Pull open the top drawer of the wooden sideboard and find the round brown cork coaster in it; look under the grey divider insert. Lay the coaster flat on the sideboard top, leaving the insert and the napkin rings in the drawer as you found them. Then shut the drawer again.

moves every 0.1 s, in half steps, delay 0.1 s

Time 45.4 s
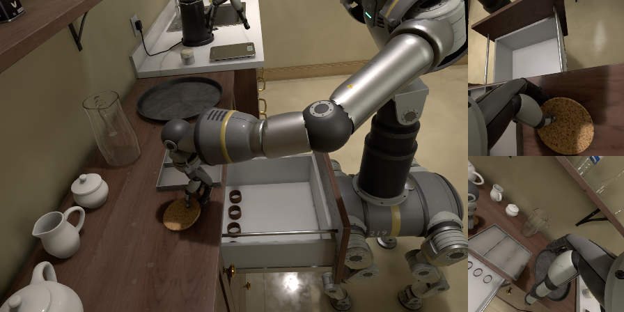C539 R489566465500600500400500504080t513490603i518589604m503590605r489590602l476588586e521550539 L458647386457586473427450454014t512474604i520447605m506448605r491464548l482466543e532584369

L519502513511500481500m500498500r500501503l501501505
L523500515507500489500m500501500r500500502
L525494514t500495499i500501500m500502499r500500504l501500504
L523484513t500491499i500502500m500503499r500500502l500500501
L517470511502496498500t500501501i501494501m500494501r500500502l500500501
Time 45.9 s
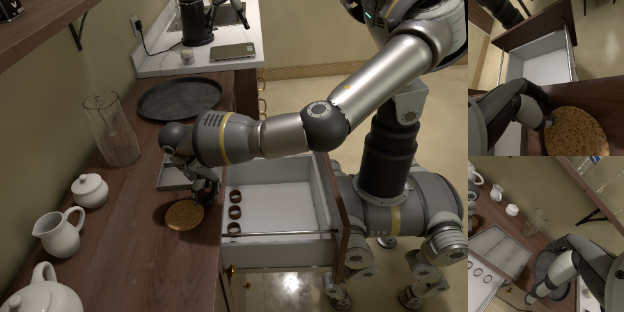C539 R489566465500600500400500504080t513490603i518589604m503590605r489590602l476588586e521550539 L464647390467592480422462450018t513476604i519445605m506446605r491467554l482467549e531585370

L509454507504490494500t499523502i501479502m500477502r500500501
L501438508505480492500t500537500i500468500m500467502
L495430516507472491500t500532498m500471499
L488448537509468491500t500519497i499484497
L484472557511466491500i500494498
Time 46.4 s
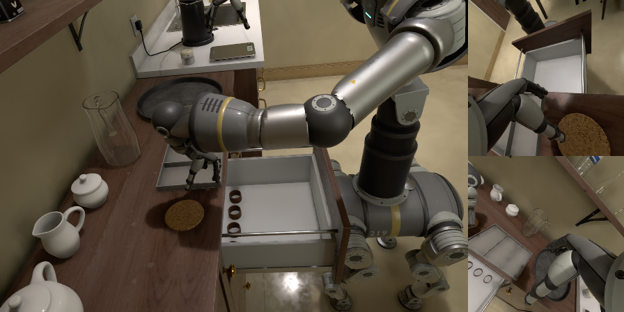C539 R489565465500600500400500504080t513490603i518589604m503590605r489590602l476588586e521550539 L465633393476595480429469436079t513506605i520415606m506414606r491467555l482467550e531581368

L480490569514466493500
L479494574514466495500
L479498576512466495500
L479498576512466493500
L479498574514466493500
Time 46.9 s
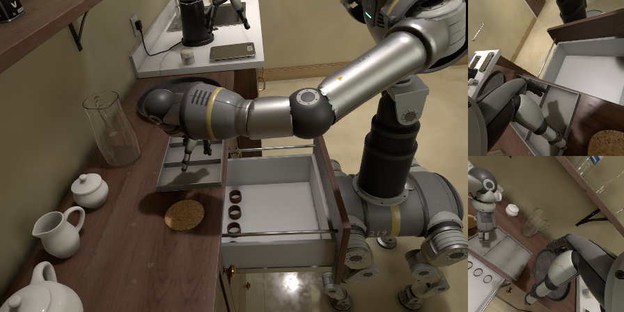C539 R489565465500600500400500504080t513490603i518589604m503590605r489590602l476588586e521550539 L460630412488598485452481415080t512510603i520411604m506411605r491467555l482467550e526581376

L479498574514466495500
L481500573512466495500
L481498573512466495500
L480498569512468495500
L482498563512470495500
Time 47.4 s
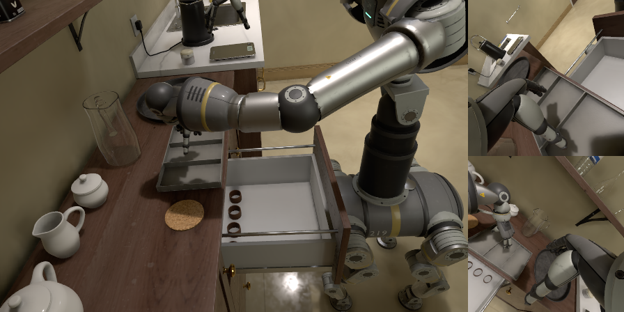C539 R489565465500600500400500504080t513490603i518589604m503590605r489590602l476588586e521550539 L455630432497600494480494402080t512511603i520411604m506411605r491467555l482467550e522584385

L487498549510478497500
L492498533506484498500
L497500514
hold
hold
